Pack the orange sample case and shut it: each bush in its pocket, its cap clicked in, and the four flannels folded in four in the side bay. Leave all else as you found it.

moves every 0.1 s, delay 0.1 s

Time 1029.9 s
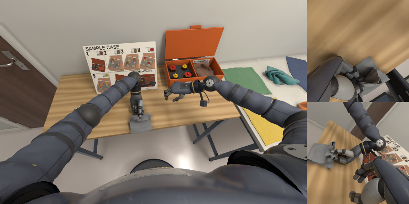C558 R526640343470595507407469520027t515526624i523568625m506568626r490540566l478539559e619587284 L483659325508531405502405469006t515464624i525443625m506442625r490459562l479460556e441598296 E492558

L500499499i499486500m500484500r500500502
L499501499t500505500i499494500m500485500r500500502
L499501500m500486500e497498501
L499502500t500499500i500501500m500486501r500500502e497497502
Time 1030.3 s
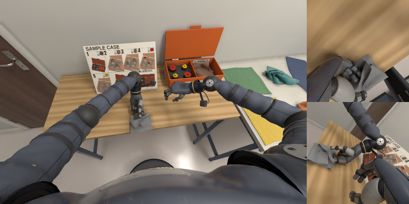C558 R526640344470595507407469520027t515526624i523568625m506568626r490540566l478539559e619587284 L483658325508532406502405468030t515477625i524430626m506433624r490459564l479460559e439599297 E492558

L499502500m501487501e497497503
L499502500
L499502500
Lm501490502
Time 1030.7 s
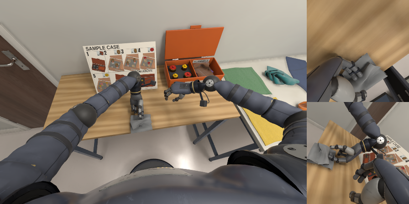C558 R526640343470595507407469520027t515526624i523568625m506568626r490540566l478539559e619587284 L483657324508532406503405468031t515476624i524431625m506429624r490459566l479460559e438598297 E492558

hold
hold
Rt500491500i500508500m500508500 L499500506503500500500m500493501
Rt500488500i500512500m500512500 L498497511506500501500m500494501
Re503489506 L498497509505500501500
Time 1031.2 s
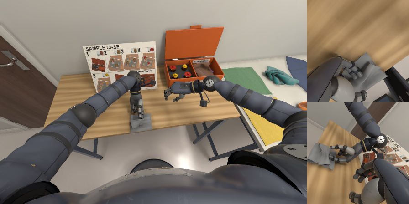C558 R526640343470595507407469520039t515520625i523574625m506574626r490540566l478539559e619587284 L483656326508536407503407464034t515476624i524431625m507424626r490459566l479460559e437597297 E492558

Ri500505500e504480511 Lm500499500
Re504478512 Lm500502500
Re503480511 Lm500503500
Re502482510 L500500500m500505500
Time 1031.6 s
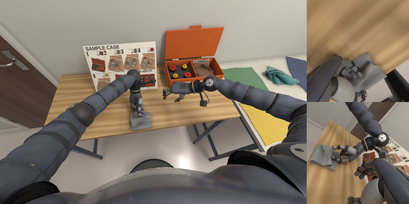C558 R526640343470595507407469520050t515515624i524579625m506580626r490540566l478539559e621579289 L482656327508538408504408462033t515476624i524431625m507425626r490459566l479460559e436597297 E492558

Re501482510 Lm500505499
Re500483510 Lm500504499
Re499484510 Lm500503499
Re499483510
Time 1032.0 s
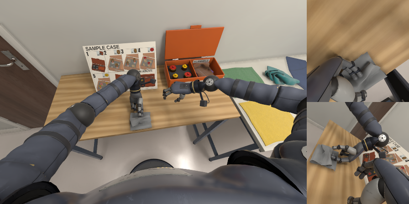C558 R526640343470595507407469520050t515515624i524579625m506580626r490540566l478539559e621571292 L482656327508538408504407462031t515476624i524431625m506430625r490459566l479460559e436597297 E492558

Re498483510
Re498484509
Re497485509
Re497486508
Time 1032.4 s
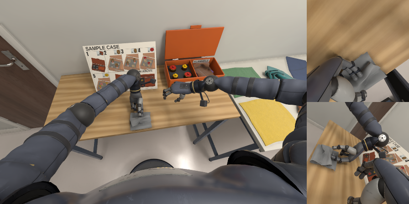C558 R526640343470595507407469520050t515515624i524579625m506580626r490540566l478539559e620565296 L482656327508538408504407462030t515476624i524431625m506431625r490459566l479460559e436597297 E492558

Re496488508
Re497488507 L500499501501500500500
R500500499 L498495508506500500500
R499500498500501500500 L495491514512501501500
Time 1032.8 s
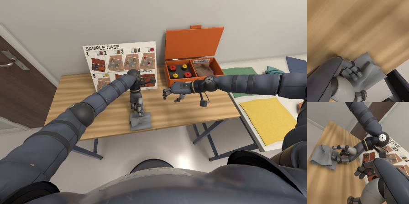C558 R526639343470595507407469520050t515515624i524579625m506580626r490540566l478539559e619560299 L482655328508541409504409459030t515476624i524431625m506431625r490459566l479460559e435597297 E492558

R497501495500503501500e503503496 L493488513515502501500
R496501492501505501500e504504494 L491487510515502500500
R495501489501507502500e503503495 L489486507515502500500
R494501489501507503500 L489486506516503501500
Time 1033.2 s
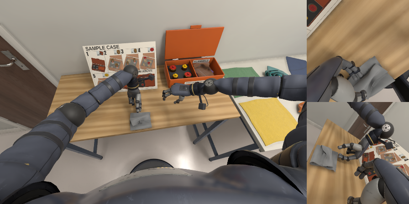C558 R525640341469595510409468526050t515515624i524579625m506580626r490540566l478539559e620561297 L478651334505560420503420440030t515476624i524431625m506431625r490459566l479460559e425596295 E492558

R493502489501507502500 L488486505516503501500
R492502489501508502500 L488486505516503500500
R490502488501509503500 L486486504516503500500
R489502486502511504500 L484487502516503500500
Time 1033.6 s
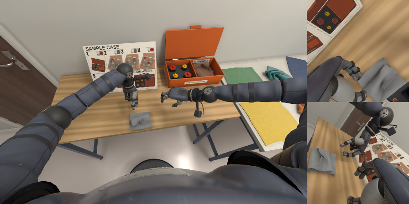C558 R521641336467593515414464536050t515515624i524579625m506580626r490540566l478539559e620561297 L473646336501578437500437422030t515476624i524431625m506431625r490459566l479460559e414595291 E492558

R486502485503513504500 L482487499515503500500
R484503484504514504500e494515503 L480487497514504499500
R483503484504515505500 L479488495514504499500
R482503484504515505500 L479490494513504499500
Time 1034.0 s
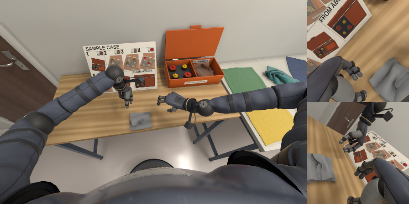C558 R515642330465590526426456551050t515514624i524579625m506580626r490540566l478539559e618567298 L465641336498590456496456410030t515476624i524431625m506431625r490459566l479460559e402593284 E492558

R482503484505515505500 L479490494512504499500
R481503484505515504500 L479490494512504499500
R481503484504516504500 L480490494512504499500
R481504485504516504500 L480491493512504499500
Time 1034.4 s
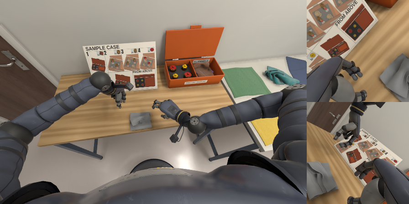C558 R507643324467586539442449563050t515514624i524579625m506580626r490540566l478539559e610580301 L456637334498596473490473404030t515476624i524431625m506431625r490459566l479460559e390591275 E492558

R480505485505516504500 L480492493511504499500
R478505485505516504500 L481493492511504498500e476489474
R477506485505516503500 L483493492510505498500
R476507485505516502500 L483494491509505498500
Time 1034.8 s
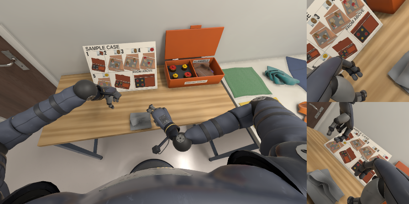C558 R498645318473581552461441571050t515514624i524579625m506580626r490540566l478539559e595598300 L448633332498599490483490402030t515476624i524431625m506431625r490459566l479460559e380587264 E492558

R474508485505516502500e451539489 L484495490508505498500
R474508485505516502500e450536484 L485495490508505498500
R474508486504515501500e454536475 L486495491508506498500
R476508487504514501500e461534468 L487496491507505499500
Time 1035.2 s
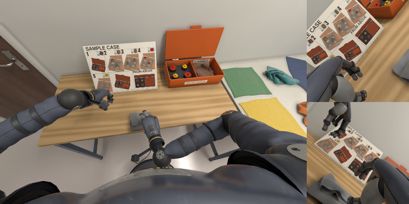C558 R488648312484577562479436574050t515514624i524579625m506580626r490540566l478539559e576614293 L442631328501600502475502403030t515476624i524431625m506431625r490459566l479460559e373581252 E492558

R481506489503512501500e469527468 L489497493506504499500
R487504492502509501500e478519472 L492498495504503499500
R493502496e489510484 L496499498502502499500
R498501499501501500500
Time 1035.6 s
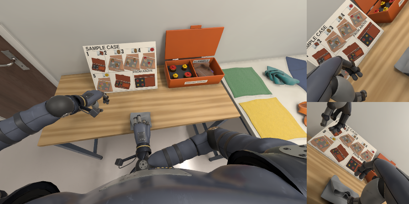C558 R482650309491575566490433574050t515514624i524579625m506580626r490540566l478539559e566622282 L438630327502600508470509405030t515476624i524431625m506431625r490459566l479460559e370577246 E492558

L500500500
hold
R500499501499500500500
R500499507497500500500e504501497
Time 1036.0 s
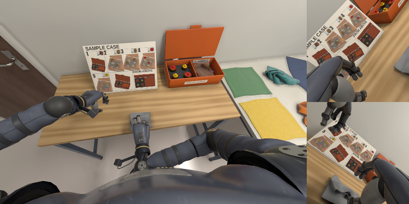C558 R482650309492574566489433574050t515514624i524579625m506580626r490540566l478539559e566622282 L438630326503600508470509405030t515476624i524431625m506431625r490459566l479460559e369577245 E492558

R500499515495500499500e507501495
R501498522492500499500
R500497527490500499500
R500496531488500499500
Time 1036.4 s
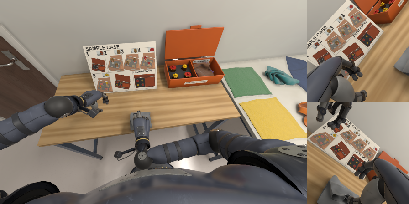C558 R482650317493581558489442581050t515514624i524579625m506580626r490540566l478539559e568622283 L438630326503600508470509405030t515476624i524431625m506431625r490459566l479460559e369577245 E492558

R500497532488500498500
R499499531488500498500
R499502527489500498500
R498506524489500499500e498496507
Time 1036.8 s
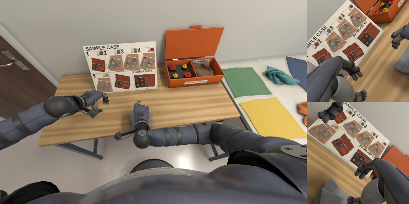C558 R482650329495590543487457590050t515514624i524579625m506580626r490540566l478539559e568618288 L438630326503600508470509405030t515476624i524431625m506431625r490459566l479460559e369577245 E492558

R498509522490500499500e496501499
R498510520490500499500e494504495
R498512518490500499500e492504495
R498512514493500499500e493502498
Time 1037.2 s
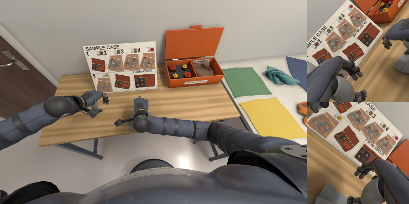C558 R481655338497596528487472595050t515514624i524579625m506580626r490540566l478539559e566619288 L438630326503600508470509405030t515476624i524431625m506431625r490459566l479460559e369577245 E492558

R499512510496500499500
R500511505498500500500
R500511502
R500512500
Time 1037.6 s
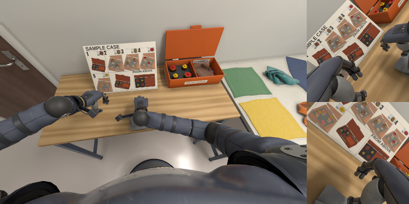C558 R480660340498597524487476596050t515514624i524579625m506580626r490540566l478539559e565620287 L438630326503600508470509405030t515476624i524431625m506431625r490459566l479460559e369577245 E492558

R500511500
R500506500
hold
hold
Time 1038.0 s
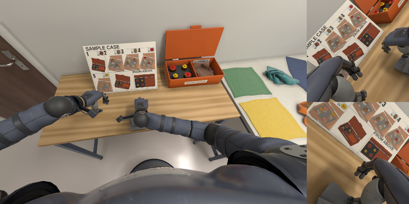C558 R480662341497597524487476596050t515515624i524579625m506580626r490540566l478539559e564620287 L438630326503600508470509405030t515476624i524431625m506431625r490459566l479460559e369577245 E492558

R501501496
R502501493
R501501491
R501501491t501498500e501505490
R501501491t501497500e500507487
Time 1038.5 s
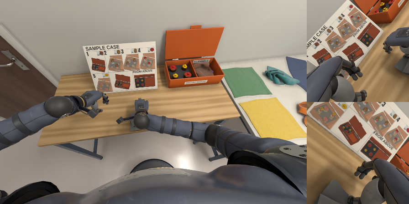C558 R481662338497597524487476596049t515516624i524579625m506580626r490540566l478539559e565621284 L438630326503600508470509405030t515476624i524431625m506431625r490459566l479460559e369577245 E492558

R501501492e500507487
R501501495t500496500
hold
Rt500495501
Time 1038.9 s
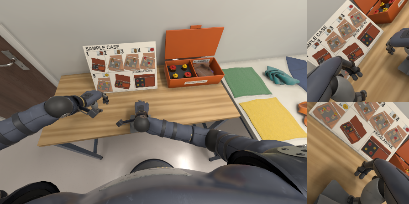C558 R481662335497597524487476596049t515516624i524579625m506580626r490540566l478539559e565623281 L438630326503600508470509405030t515476624i524431625m506431625r490459566l479460559e369577245 E492558

R500501500
R500500500
R500495499501500500500
R500489500502500500500
R501483499503500500500t500499500
